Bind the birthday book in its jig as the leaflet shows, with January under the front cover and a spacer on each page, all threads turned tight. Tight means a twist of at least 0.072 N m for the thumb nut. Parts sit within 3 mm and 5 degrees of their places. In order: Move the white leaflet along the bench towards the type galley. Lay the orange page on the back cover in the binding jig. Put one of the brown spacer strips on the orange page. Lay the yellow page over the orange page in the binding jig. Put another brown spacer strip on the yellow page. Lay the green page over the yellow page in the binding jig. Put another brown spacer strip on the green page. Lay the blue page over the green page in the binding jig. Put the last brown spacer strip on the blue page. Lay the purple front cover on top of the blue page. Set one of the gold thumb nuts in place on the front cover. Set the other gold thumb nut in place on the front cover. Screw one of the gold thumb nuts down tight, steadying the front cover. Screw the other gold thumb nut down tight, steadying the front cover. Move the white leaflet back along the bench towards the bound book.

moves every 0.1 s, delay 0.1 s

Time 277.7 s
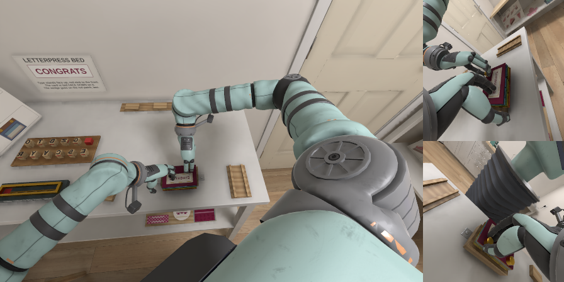C553 R490638328500600500501500400014t513526605i517553605m503553605e554571341 L470638312501600502427502431053t513493604i518427605m504427605e410596236 E460549

R501499499500552500500t502516494i500491497m500496498
R501499499501555501500t502520492i500489495m501495497 L500506498
R501499499501556500500t502516494i499491496
R500499499500555500500i499491497m501493497
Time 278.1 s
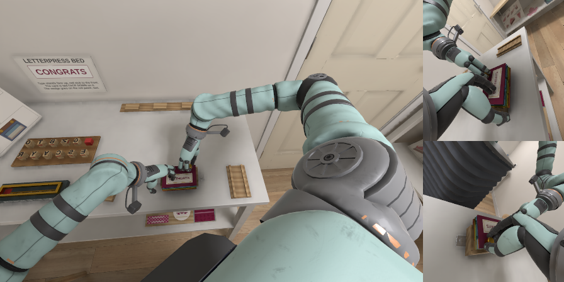C553 R490638328501600501427501432008t512531604i519550605m503553605e573567336 L469639312501600502428502431052t513493604i517428605m503428605e409596236 E460549

R499498499500551501500t504515494i498490496m500490496
R498498498500547501500t506517494i499489496m500488496e522515485
R499499499500547501500e521539477
R500499502501552501500t501512496i500496499m501490496 L500507499i501501501m501497503
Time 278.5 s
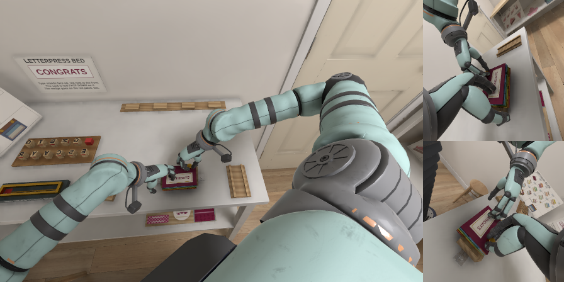C553 R490639327501600499400501500003t515534603i518545603m503554606e582572330 L469639312501600502428502431053t513493604i518428605m503427605e410596237 E460549

R500498504501543501500t497507497m500491497
R501498504501522501500t497506497m500492497 Li500502501m501498503
R503499504t497504499i499499500m500493498 L500507499i500502500
R503500504501501499500t497502499i499500500m500494498
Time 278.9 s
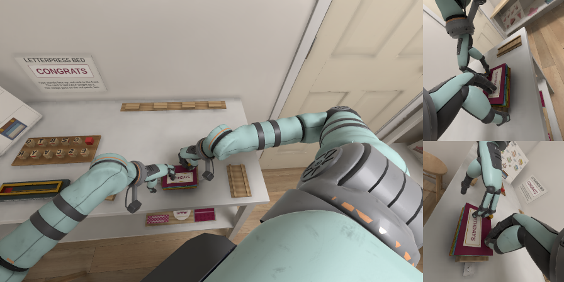C553 R489638327499600499412500547000t517537602i518545603m504554606e584582325 L470638312502600502428503431053t513493604i518428606m504427606e410596237 E460549

Rt496501500i500501500m500494498
Rt496499500i500502500m500495498 Lm500499502
Rt496498500i500502501 Li500499500
R504499505501499499500t496494501i500505501m500498498
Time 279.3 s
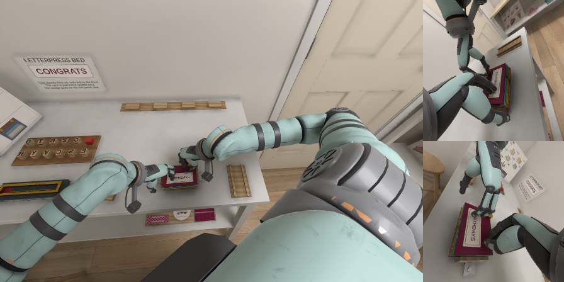C553 R489638327499600499412500547004t517535603i518547604m504554606e583582325 L470638312502600502428503431052t513493604i518430606m504427606e410596237 E460549

R504500505501486499500t496490501i500508501m500501498
R504501503500464499500t496489501i500508501m499502499 Lm500499501
R503500502499451499500t497491501 L500506499
R501498503500451500500t499495500i500503500
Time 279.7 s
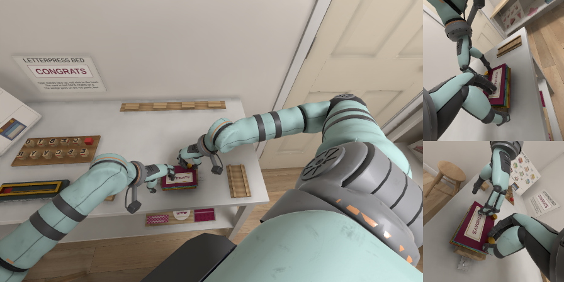C553 R490638327501600500400501504020t513524604i518556605m503557605e582570331 L469638312501600502428502431052t513493604i518429606m503428605e409596236 E460549

R500498504500452500500t499498500i500501500 L499507498i500499499
R499498502500449500500 L499506498i499498499
R499497501499445500500i500499500
R498497500499444500500t500501500i500498500
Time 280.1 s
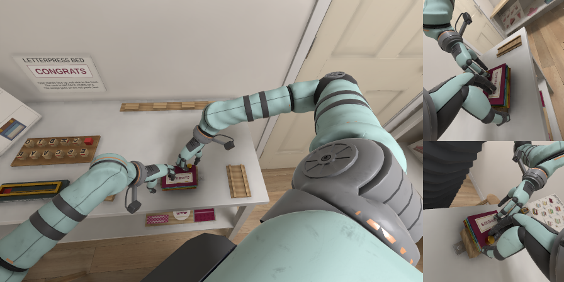C553 R490638329501600501425501434023t512522604i518557605m503557605e572567337 L469638312501600502427502431052t513493604i517428605m503428605e410596237 E460549

R498498499499444501500i500499500
R498498499499444500500 L499507498
R498498500500451499500t500503500i500496500m500496500
R498498500500472500500t500504500i500495500m500495500 L499506498i501500501m500497503
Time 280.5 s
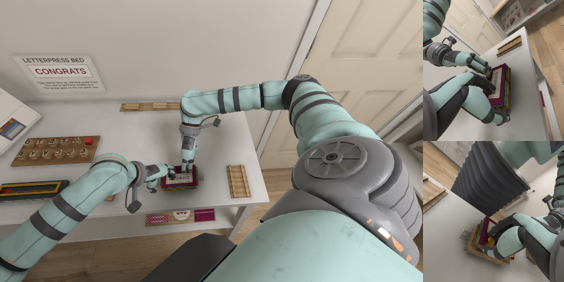C553 R490638329500600500495500400020t513523604i518556605m503556605e555571340 L470638312501600502427502431052t513493604i517427605m504428604e410596236 E460549

R499498499500498500500t500504500i500494500m500495500 Li501501501
R501498499500527500500t500504500i500499500m500496500e519495498 Lm500497503
R502499499500547500500t500504499i499496499m501498499
R502499500500554500500t501512496i499490496m501496498
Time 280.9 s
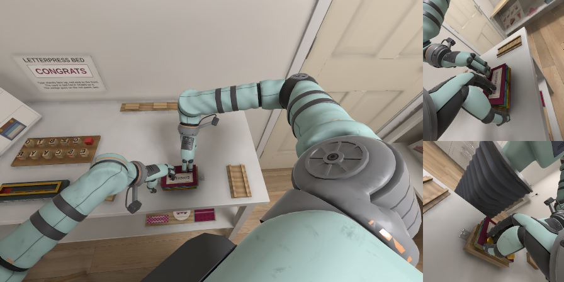C553 R490638328500600500465500406012t513527604i518553606m503552606e562570339 L470638312501600502427502431052t513493604i518428606m503429605e410596237 E460549

R501499500500555500500t502517493i499486495m501494497
R500499500500555500500i499487495m500492497 Lm500496502
R500499501501554500500t503516493i499487494m500490495
R499499501500551501500m500488495e522497490
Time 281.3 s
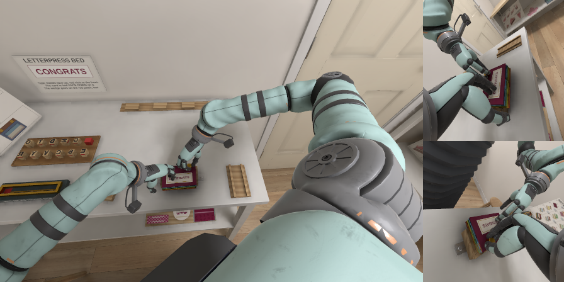C553 R490638328502600501407502462006t513533602i518548604m503555606e576565336 L469638312501600502428502431052t513493604i518428606m503428605e409596237 E460549

R498498500500549502500t502516494i499487495m501486494e523524481
R499499502500551501500t501517493m501486494e520542475 Li499500500m501497502
R501499504501552501500t498513494
R501498505502536501500t497511495 Li499500499
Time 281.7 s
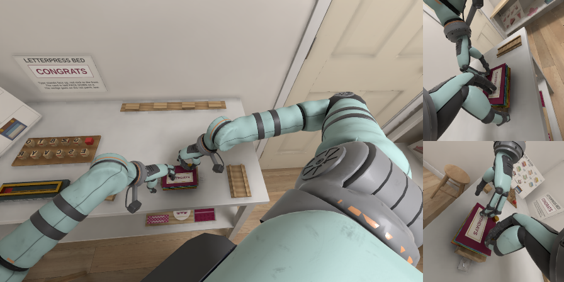C553 R490638327501600499407501536001t516535602i519543603m504554606e583579327 L470638312501600502427502431053t513493604i518428606m503427605e410596237 E460549

Rt497508497i498495498m500488496
R502499505501503500500t497507498i498497499m499489496
Rt497506498i499499499m499490496 Lm501498502
R501500501500500500500t498504499i500501500m500491496 Li501500501
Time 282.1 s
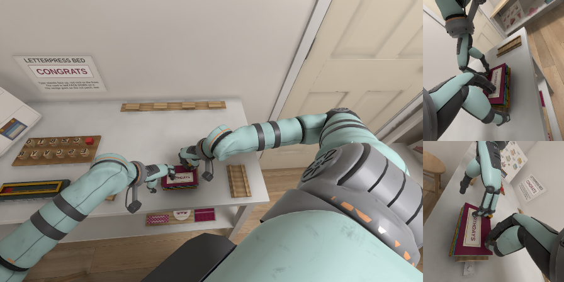C552 R489638327499600499412500547003t514533603i518541602m503554607e584583325 L470638312501600502428503431053t513493604i517428605m504427605e410596237 E460549

Lm500499502
R502499502i500500501m501490496 Lm500499502
Rt498505498
hold
hold
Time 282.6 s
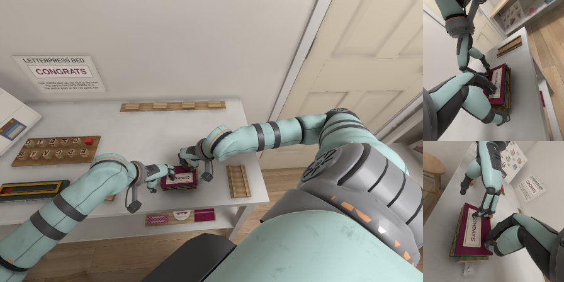C553 R489638326499600499412500547003t514532603i518542603m504554606e583583325 L470638312501600502427502431052t513493604i518428606m504428605e410596237 E460549

R501499500500500500500 Li500500499
hold
Lm500497502
hold
R500499500500500500500 L499507498
Rt497504499i500499499 Li500500501
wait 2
R501499500t499504499m500493497
R503500503501500499500t500501499m500498499
R505500505502500498500t500499500i500501500m500501500
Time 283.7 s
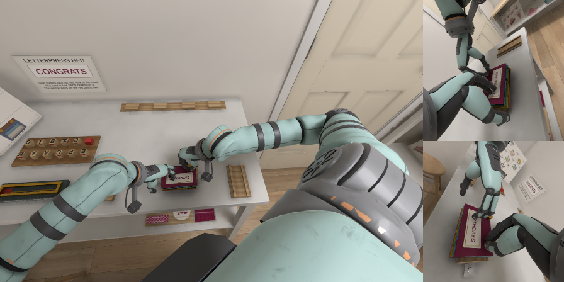C553 R489638326498600499412499547004t513532604i518542603m504554606e583583325 L470638312501600502427503431053t513493604i518428606m504428605e410596237 E460549

R504500505i500502501m500501500 Li500501499
Rt499498500i500502501m500501500
Rt499497500i500503500m500502499
Rt499492500i501511501m500505499
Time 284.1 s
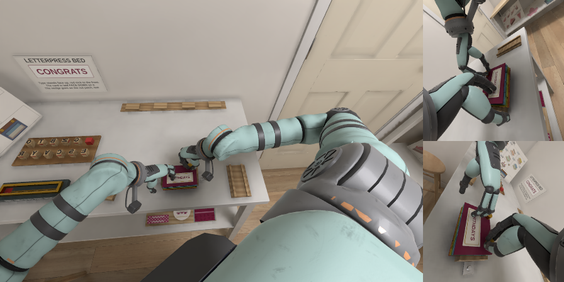C552 R489637328500600500412500547007t513530603i518543603m504557607e583582326 L470639312501600502428503431053t513493604i518429605m503426605e410596237 E460549

Rt499492501i500516502m500505499
Rt500493501i499519502m500502499
Rt500495501i499520503m500499500
Ri498512501m500498500 Lm500499501
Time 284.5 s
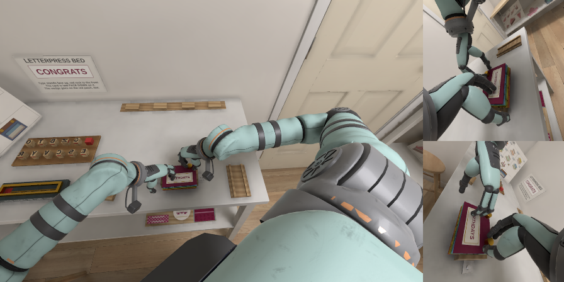C553 R490638328500600500412500547025t513522604i518558605m504561606e583582325 L469639312501600502428503431052t513493604i518429605m503428605e410596237 E460549

Ri499500501 Li500499501m500498502
Ri500495500
Ri501493500 Lm499497502
R500497499 L499504498m500497502
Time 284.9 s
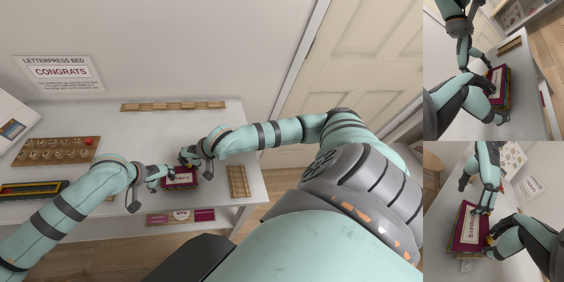C553 R490638328500600500412500547028t512520605i517562605m504559606e583582325 L469638312501600502427502431052t513493604i518428605m504428605e410596237 E460549

R500490500i500498500 L499493498
R500481500 L499481498m500497502
R500475500 L497473495499499501500m499500500
R501473502t500497500i500503500m500503500 L492473489499498501500m500502499
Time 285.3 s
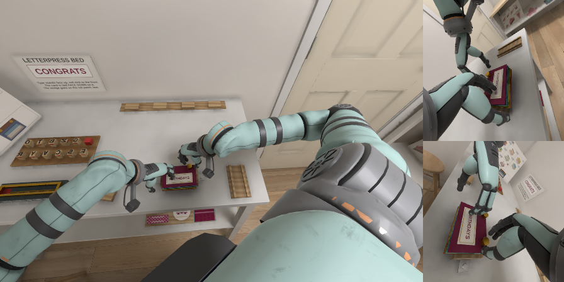C553 R490632328500600500412500547026t512520605i518559605m504559606e584577326 L469633311500600500428500431054t513493604i518428606m503425607e407592237 E460549

R501472507500502500500t500491500i500509500m500508500 L483479479500496500500
R501473512500503500500t500489500i500511500m500510500 L475485472500494500500
R501476513500503500500 L471489469499493500500m500501499
R501482511500503500500t500499500i500499500m500500499 L471491469499493500500
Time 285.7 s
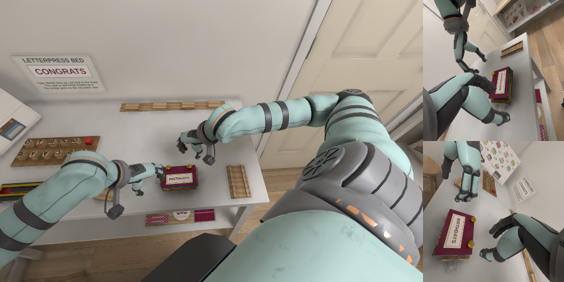C553 R491621332500600500413500550043t512512605i518567605m504567606e584568329 L461625302500600500433500426053t513493604i518428606m503428606e397589228 E460549

R501490505t500497500i500503500m500503500 L472491470500493500500
R500496501t500496500i500504500m500505500 L474491471500493500500e482496466
L479492476499495500500e487496472
L485495483499497500500
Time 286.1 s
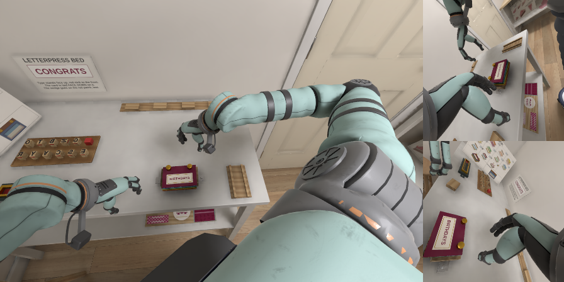C553 R491618335500600500414500551048t512509605i518570605m504570606e585566329 L450622291500600501440501420052t513493604i518428606m503428605e390588216 E460549

L493497492
hold
hold
hold
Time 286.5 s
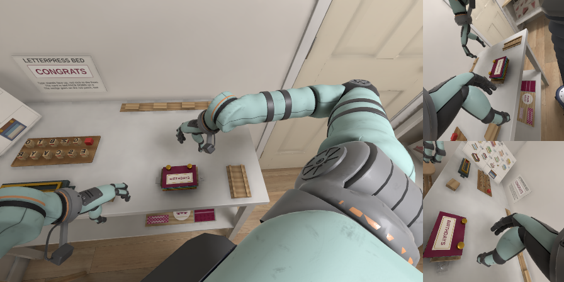C553 R491618335500600500414500551054t512506605i518573605m504573606e585567330 L446621287500600500442500418052t513493604i518428606m503428605e388587211 E460549

hold
R502498503500502499500 L500499498
R506495515501506497500e501504499
R512490529501512495500e502511496
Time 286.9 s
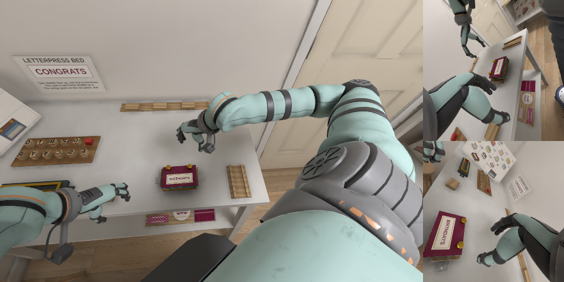C553 R491618337501600500416501553054t512506605i518573605m504573606e585567329 L446621287500600500442500418052t513493604i518428606m503428605e388587211 E460549

R521486540499517493500e503512495
R532482547497521492500e504513493
R543479548495524491500e505516491
R554477543492524491500e506517489
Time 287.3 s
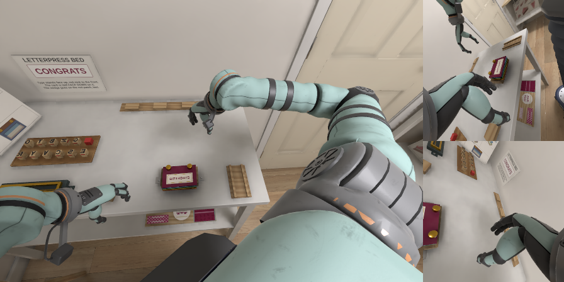C553 R503611355511599495434511574054t512506605i518573605m504573606e587572326 L446621287500600500442500418052t513493604i518428606m503428605e388586211 E460549

R563478535490522492500e508517487
R566480525489518494500e509515486
R564483516489515496500e509512487
R557487509490512498500e507510489
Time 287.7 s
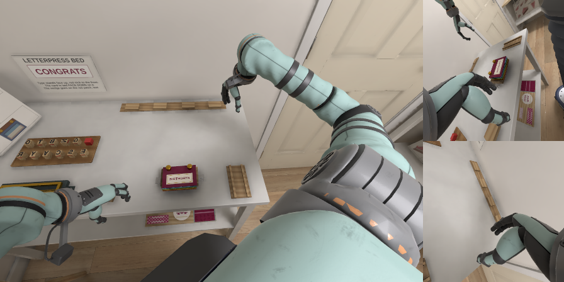C553 R530603368515596474460530587054t512506605i518573605m504573606e591579320 L446621287500600500442500418052t513493604i518428606m503428605e387587211 E460549

R545490504492508499500e505507492
R529493501495504499500e503503495
R513497500
R503498499
